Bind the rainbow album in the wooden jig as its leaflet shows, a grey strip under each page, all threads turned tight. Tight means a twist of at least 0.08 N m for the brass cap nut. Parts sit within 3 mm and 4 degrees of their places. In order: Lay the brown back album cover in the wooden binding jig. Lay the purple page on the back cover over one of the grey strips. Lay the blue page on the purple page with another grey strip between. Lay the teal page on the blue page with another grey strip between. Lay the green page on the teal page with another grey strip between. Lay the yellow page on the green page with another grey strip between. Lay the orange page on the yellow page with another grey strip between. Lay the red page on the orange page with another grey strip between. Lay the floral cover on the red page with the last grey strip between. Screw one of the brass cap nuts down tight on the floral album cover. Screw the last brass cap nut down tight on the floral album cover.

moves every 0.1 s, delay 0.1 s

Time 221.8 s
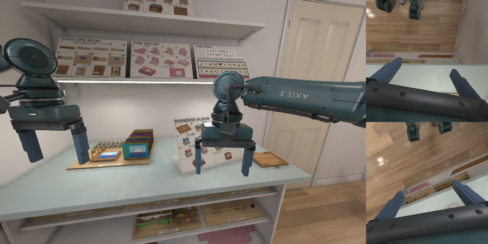C515 R525553321500600500400500508110e590510286 L426539315499600500400499507110e387498253 E504514

hold
R500498500 L500498500
R500494500e500494500 L500494500e500494500
R500488500e500487500 L500488500e500487500
R500482500e500481500 L500482500e500481500
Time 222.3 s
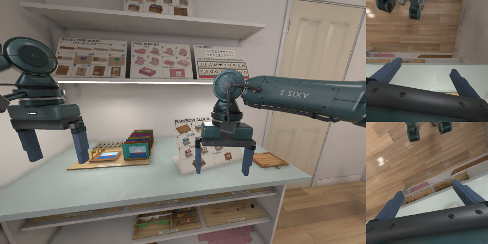C515 R525552321500600500400500508110e590511286 L426539315499600500400499507110e387499253 E504514

R500477500e500479500 L500477500e500479500
R500472500e499477500 L500472500e502477500
R500475500e499478500 L500475500e501478500
R500479500e500479500 L500478500e500479500
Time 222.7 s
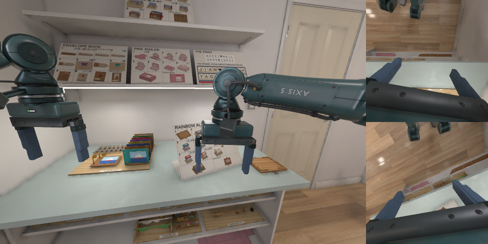C515 R525551321500600500400500508110e590509286 L426537315499600501400499507110e388498253 E504514

R500480500e500479500 L500480500e500479500
R500479500e500479500 L500479500e500479500
R500480500e500479500 L500481500e500479500
R500480500e500479500 L500481500e500479500
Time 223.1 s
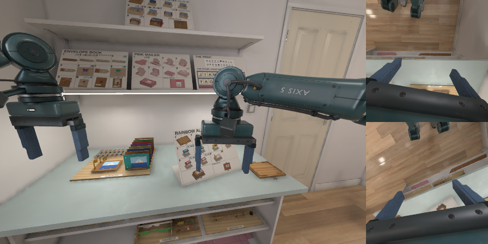C515 R525551321500600500400500508110e590509286 L426537315499600500400499507110e388498253 E504514

R500480500e500479500 L500480500e500479500
R500479500e500479500 L500479500e500479500
R500478500e500479500 L500478500e500479500
R500480500e500480500 L500480500e500480500
